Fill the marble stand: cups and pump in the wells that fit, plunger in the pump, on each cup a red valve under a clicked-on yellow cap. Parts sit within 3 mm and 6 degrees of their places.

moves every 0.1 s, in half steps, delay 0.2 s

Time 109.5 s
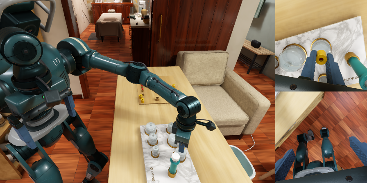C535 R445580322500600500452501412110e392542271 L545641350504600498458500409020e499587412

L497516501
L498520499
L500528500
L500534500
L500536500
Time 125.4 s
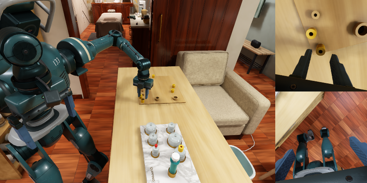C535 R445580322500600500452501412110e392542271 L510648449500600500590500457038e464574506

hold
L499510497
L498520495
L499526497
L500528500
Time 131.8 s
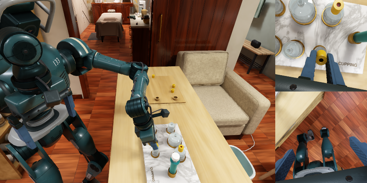C535 R445580322500600500452501412110e392542271 L519640353533594500501500400020e502594428

L503504499501500530500
L500502500501500532500
L500502500499500530500e499498491
L500502500500500517500
hold
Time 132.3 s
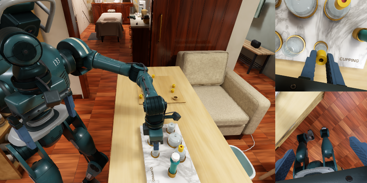C535 R445580322500600500452501412110e392542271 L519641354505600500500500400020e501595427

hold
L500498500500500500500
hold
L500502500
L500508500
L500512500
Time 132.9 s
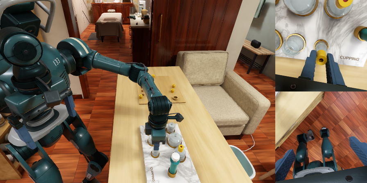C535 R445580322500600500452501412110e392542271 L519641353500600500500500400020e501594426

L500516500
L500522500
L500532500
L500534500
hold
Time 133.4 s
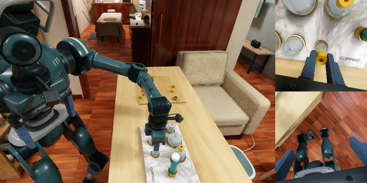C535 R445580322501600500452501412110e392542271 L519642353501600499500499400020e501595426

hold
hold
L497518501
L498508499
L498500499
L498494499
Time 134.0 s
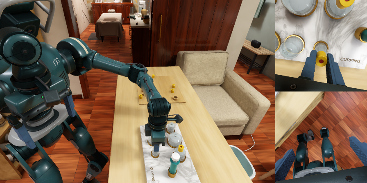C535 R445580322500600500452501412110e392542271 L519643353501600500500500400020e501595426

hold
L500494500
hold
hold
hold
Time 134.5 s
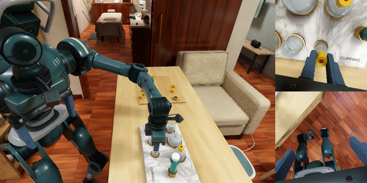C535 R445580322500600500452501412110e392542271 L519642353500600500500500400020e501595426

L500506500
L500508500
L500508500
L500504500500500500512
hold
hold
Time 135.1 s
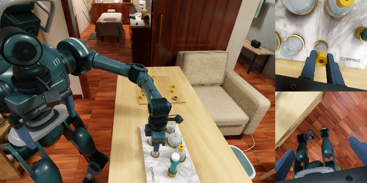C535 R445580322500600500452501412110e392542271 L519643353500600500500500400020e501595426

hold
L500494500
L500474500
L500452504
L498452527500498500497e510474525
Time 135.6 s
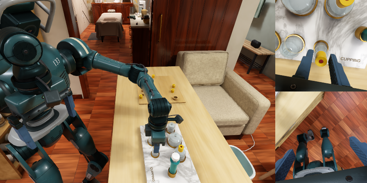C535 R445580322500600500452501412110e392542271 L519642353500600500500500400032e501595426

L497464552500498500497
L493478579500496500500
L492486595501494503500
L491494603501492503500
L492502604499492502500
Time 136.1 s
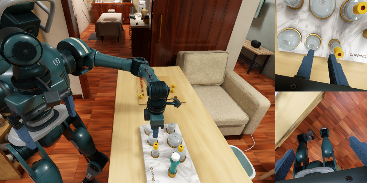C535 R445580322500600501452501412110e392542271 L518632369500600500503500400029e503591441

L492506604499494502500
L492510604502494501500
L492510604502492501500
L493512602499492502500
L493512602499492502500
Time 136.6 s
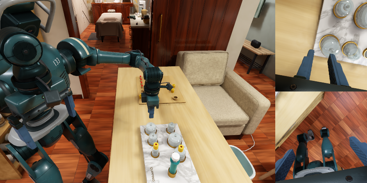C535 R445580322500600501452501412110e392542271 L516633398501600500510500401029e496591469

L491514602502494501500
L491514602502494501500
L493514602499492502500
L492514604499492502500
L492512604502492501500
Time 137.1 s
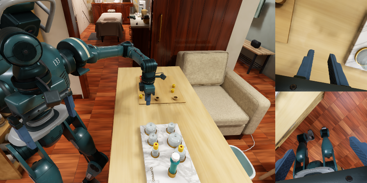C535 R445580322500600501452501412110e392542271 L514636423500600500516500401029e484587489

L491512602502492501500
L493512602500494500500
L492512604500494500500
L492512604500492500500e434460528
L491514602499492502500e435468524
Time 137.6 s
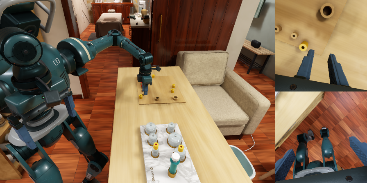C535 R445580322500600501452501412110e392542271 L512639452500600500523500403029e464574506

L492514600499492502500
L493516596
L495518586
L494518571
L495518554
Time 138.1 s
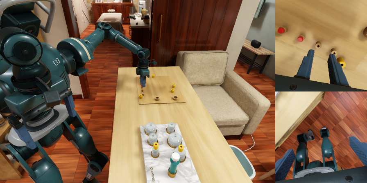C535 R445580322500600501452501412110e392542271 L510643479500600499528500404029e448564511

L497518535
L499516519
hold
L500502500
hold
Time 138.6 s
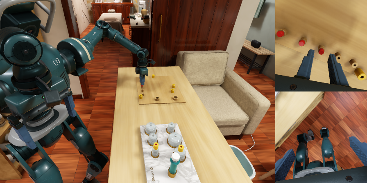C535 R445580322500600500452501412110e392542271 L509648490500600500528500404029e445562512

hold
L502508501
L503516499
L501518498
L500514500
L500510500
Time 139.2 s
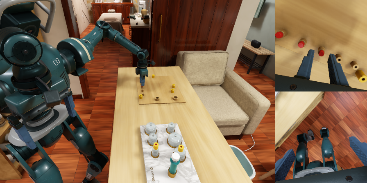C535 R445580322500600500452501412110e392542271 L510649490500600500528500404029e446562512

L500506500
L500504500
hold
hold
L500500500500498500479
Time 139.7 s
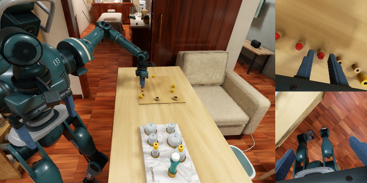C535 R445580322500600500452501412110e392542271 L510652490500600500528500404029e447563512

hold
hold
hold
hold
hold
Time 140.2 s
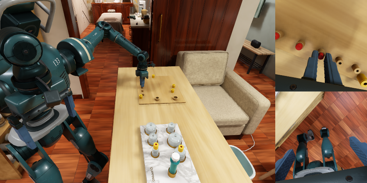C535 R445580322500600500452501412110e392542271 L510652490500600500529500404011e447563512

L500496500500500500496
L500474500500500500504
L501452496
L507452477500502500500
L514462452500504500500
L522472425500506500500
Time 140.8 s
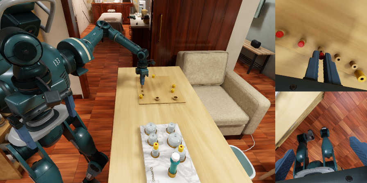C535 R445580322500600500452501412110e392542271 L510647489500600500529500404011e445562512

L527476407500508500500
L529480402500508500500
L527484401501508498500
L527486401501510498500
L528488399500510500500
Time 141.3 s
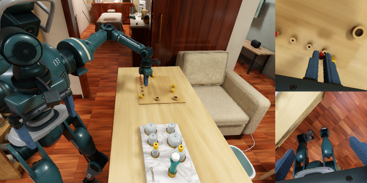C535 R445580322500600500452501412110e392542271 L515639469500600500523500403011e455567510

L528488399500510500500
L530486400500510500500
L529484402500510500500e572540440
L527486401498510499500
L527486401499510497500
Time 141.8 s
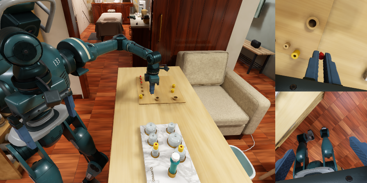C535 R445580322500600500452501412110e392542271 L524635439499600500513500401011e479583495

L528486399501508498500
L528486399501508498500
L527486401501510498500
L527488401500510500500
L528490399500510500500e538498405
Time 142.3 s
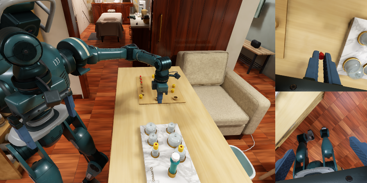C535 R445580322500600500452501412110e392542271 L530631414500600500506500400011e492589477

L528494399499510497500
L529496402499508497500
L527502407501506498500
L523506417501504498500
L519512432
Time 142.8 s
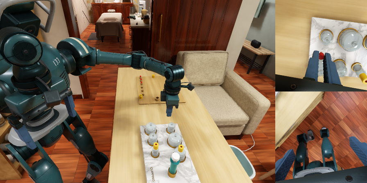C535 R445580322500600500452501412110e392542271 L538629384500600500496500400011e503589445

L515516448498502499500
L510518468
L505516482
hold
L501502498
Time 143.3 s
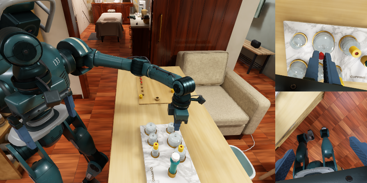C535 R445580322500600500452501412110e392542271 L542633370500600500494500400011e503589432

hold
L500500500
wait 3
L500506500
L501512498
L501516498
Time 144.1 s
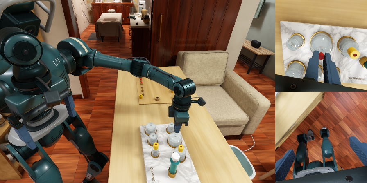C535 R445580322500600500452501412110e392542271 L542634369500600500494500400011e503589432

L500514500
L500512500
L500512500
hold
L498504499
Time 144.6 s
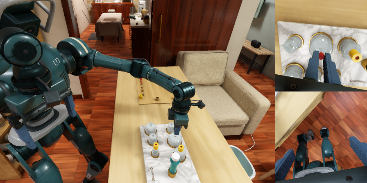C535 R445580322500600500452501412110e392542271 L543637369500600500495500400011e503591431

hold
hold
hold
L500506500
L500510500
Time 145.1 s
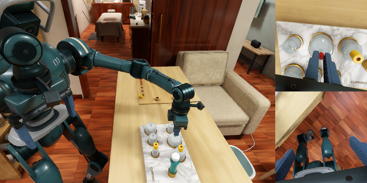C535 R445580322500600500452501412110e392542271 L542639369500600500495500400011e502592431

L500510500
L500504500500500500513
L500502500
hold
hold
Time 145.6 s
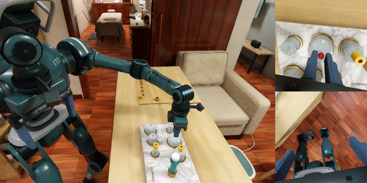C535 R445580322500600500452501412110e392542271 L542640369500600500495500400023e502593431

L500498500
L500488500
L499478504500500500514
L491472524500496500500
L481472550500492500500e502494563
L470480578500486500500e497500591
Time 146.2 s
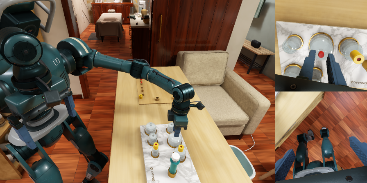C535 R445580322500600500452501412110e392542271 L542637370500600500495500400030e503591434

L462490595499482502500e489504607
L459500602499480502500
L458508604499480502500
L459512602499480502500
L459516602499478502500
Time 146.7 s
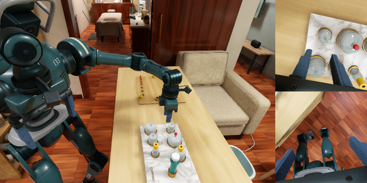C535 R445580322500600501452501412110e392542271 L533633393501600500510500400038e499592462

L459518602499478502500
L461518603501480503500
L461518603501480503500
L459518602499480502500
L460518600499480502500
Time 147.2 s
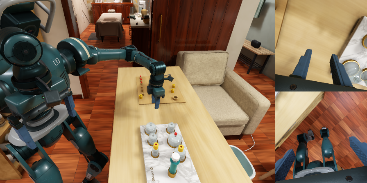C535 R445580322500600501452501412110e392542271 L523637418500600500527500404038e488590484

L460520600500480500500
L461520596500482500500
L465520587499484502500
L472522573
L478522558e459470517
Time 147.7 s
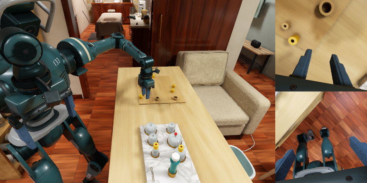C535 R445580322500600501452501412110e392542271 L512642446501600500545499410038e467576504

L486518537e475486510
L493516519
L496510509
hold
L500500500
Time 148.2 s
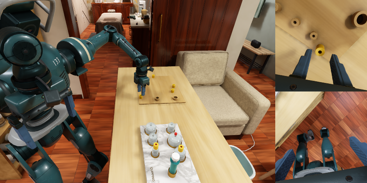C535 R445580322500600500452501412110e392542271 L507648459500600500548500412038e457568509

hold
hold
hold
L499508497
L499516497
L499524497
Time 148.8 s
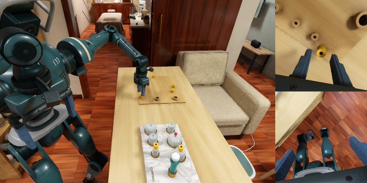C535 R445580322500600500452501412110e392542271 L507648459500600500548500412038e457568509

L500528500
L500526500
L500518500
L500510500
hold
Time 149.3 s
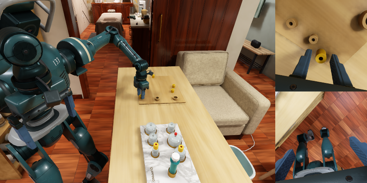C535 R445580322500600500452501412110e392542271 L507655459500600500548500412038e459569508

hold
L500500500500500500472
hold
hold
hold
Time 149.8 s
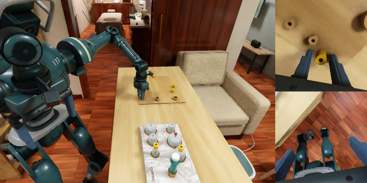C535 R445580322500600500452501412110e392542271 L507655459500600500548500412030e459570508

hold
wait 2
L500496500
L501490498
L505472487
L511456470501502498500
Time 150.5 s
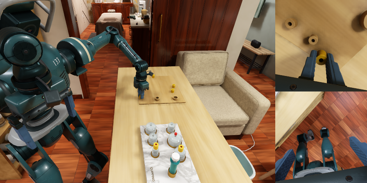C535 R445580322500600500452501412110e392542271 L507654459500600500548500412020e459569508

L521452444502508494500
L531456424504514491500
L537460414502518488500
L537466409502520488500
L537472407502520488500
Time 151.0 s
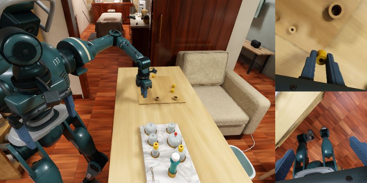C535 R445580322500600500452501412110e392542271 L512644445505600501541499409020e465574506

L538476405502518488500
L538478405502518488500
L538480405503520486500
L538480405503520486500
L536480405503520486500
